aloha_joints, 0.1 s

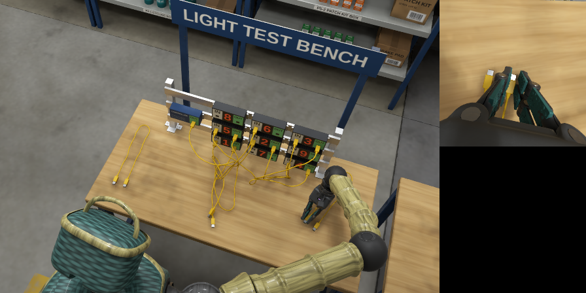R joints 88 66 57 76 119 79 -144, 617 -604 862, -40 29 -87, 59 81 0, 16. Torso joints 813. Base. Camera -191 -264 2591, 54 4 -84, 11 -99 3
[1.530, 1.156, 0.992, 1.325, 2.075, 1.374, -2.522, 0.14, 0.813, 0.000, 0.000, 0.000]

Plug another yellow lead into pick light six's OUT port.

[1.581, 1.219, 0.992, 1.406, 2.075, 1.337, -2.351, 0.13, 0.813, 0.000, 0.000, 0.000]
